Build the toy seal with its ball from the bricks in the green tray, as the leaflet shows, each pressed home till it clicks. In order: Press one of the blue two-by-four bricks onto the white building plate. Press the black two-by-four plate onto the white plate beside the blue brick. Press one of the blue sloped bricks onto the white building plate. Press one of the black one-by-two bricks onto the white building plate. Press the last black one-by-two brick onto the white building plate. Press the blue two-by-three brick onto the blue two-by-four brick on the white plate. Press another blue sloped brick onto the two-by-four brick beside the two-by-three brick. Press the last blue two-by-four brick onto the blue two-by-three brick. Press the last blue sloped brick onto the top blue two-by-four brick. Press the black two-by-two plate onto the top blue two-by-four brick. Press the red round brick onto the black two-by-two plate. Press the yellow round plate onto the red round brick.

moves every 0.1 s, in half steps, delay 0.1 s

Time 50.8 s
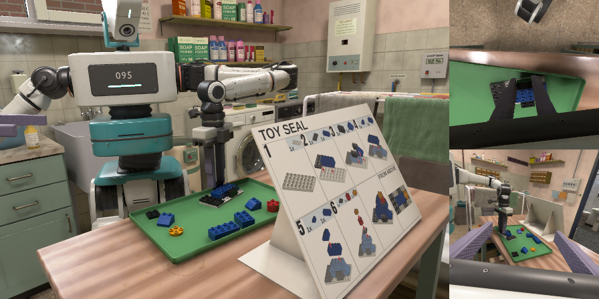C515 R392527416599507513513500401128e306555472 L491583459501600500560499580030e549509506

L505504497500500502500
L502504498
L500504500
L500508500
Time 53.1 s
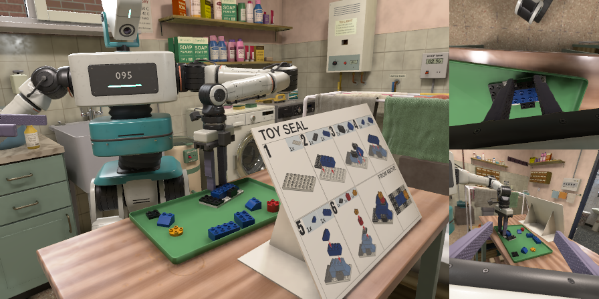C515 R392527416599507513513500401128e306555472 L492584458500600500560500580041e549510507

L523456439500520500500
L531470414502528500500
L536488399500532500500e480492450
L537502395500534500500e479496448
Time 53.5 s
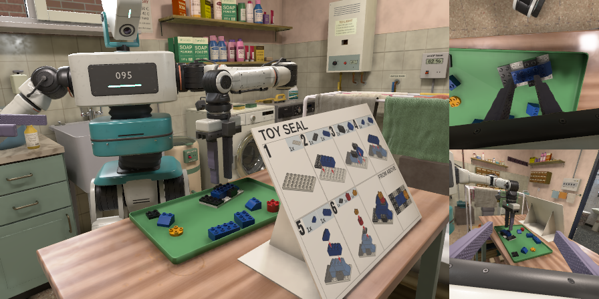C515 R392527416599507513513500401128e306555472 L497576444500600501573500568041e546507499

L539510395498534500500e473500444
L538516397498534500500
L535522405498530500500
L527528428498524498500
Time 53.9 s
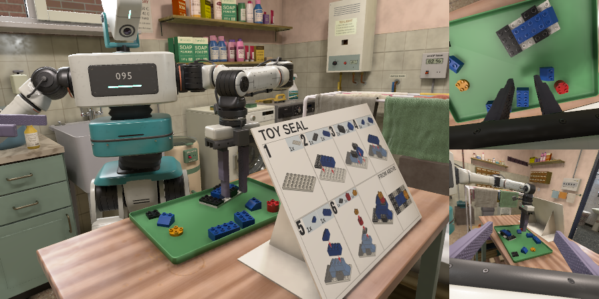C515 R392527416599507513513500401128e306555472 L505578421499600501588500548041e539508486

L519526453496516497500
L510518477
L505506493498502500500
hold
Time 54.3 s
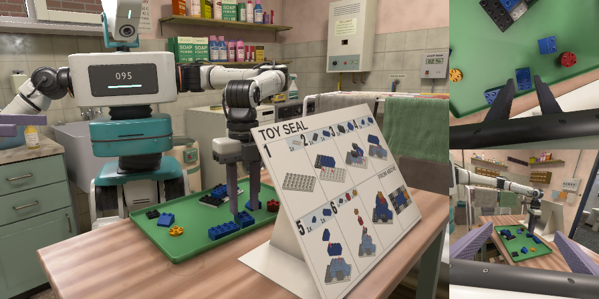C515 R392527416599507513513500401128e306555472 L509582412500600500592500539041e536509482

hold
L498518500
L498534500
L498532500
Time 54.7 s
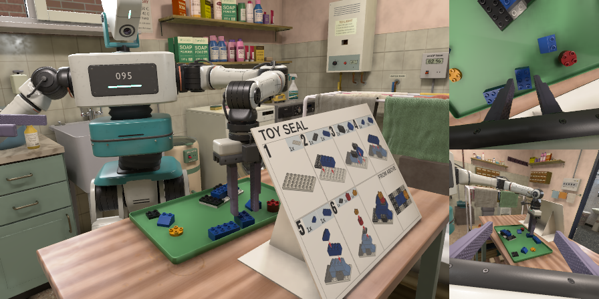C515 R392527416599507513513500401128e306555472 L509583412500600500592500538041e536510482

L500518500
L500508500
hold
hold
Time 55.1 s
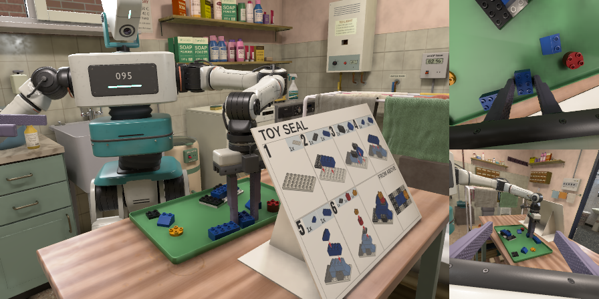C515 R392527416599507513513500401128e306555472 L509588412500600500592500539041e536512482

L500500500500500500460
hold
hold
hold
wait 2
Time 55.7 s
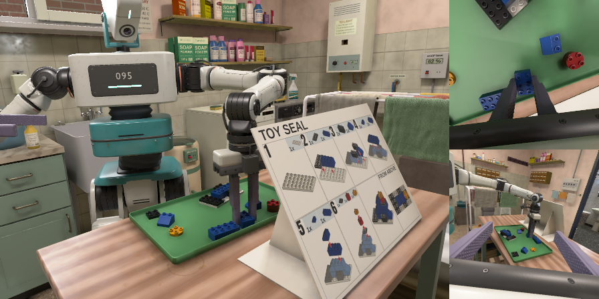C515 R392527416599507513513500401128e306555472 L509588412500600500592500539030e536512482

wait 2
L500480500
L500460502500498500500
L498454514500480500500
L495460530500460500500
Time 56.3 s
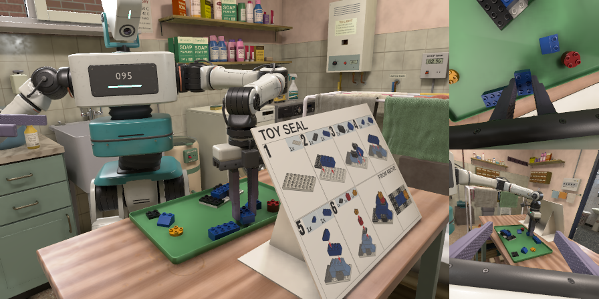C515 R392527416599507513513500401128e306555472 L508583412500600500591500541030e537509483

L491470539500448500500
L490480543502442500500
L490488543502440500500
L490492543502440500500
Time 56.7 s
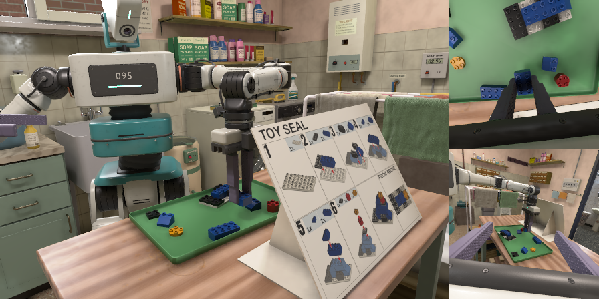C515 R392527416599507513513500401128e306555472 L507577420500600499572500570030e540508488

L490494543500440500500e517492527
L490496543500440500500e517492529
L490498543502440502500e516498527
L490500543502440502500e514500527
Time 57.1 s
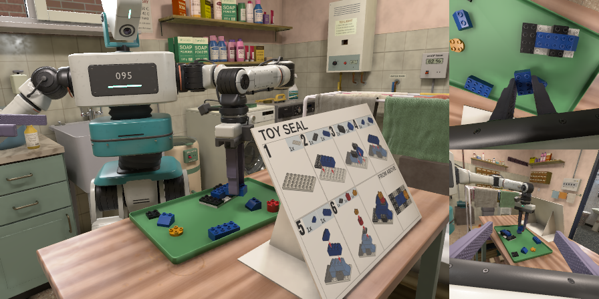C515 R392527416599507513513500401128e306555472 L504576431501600499528501596030e545507496

L490500543500440500500e511498528
L490500543500440500500
L490502545502440500500
L490502545502440500500
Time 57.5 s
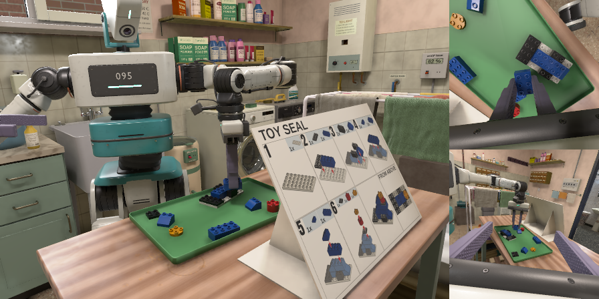C515 R392527416599507513513500401128e306555472 L502576440500600499482501598030e547507502

L488504543500440500500
L490506543500440500500
L491508541502442502500
L491510537502446502500
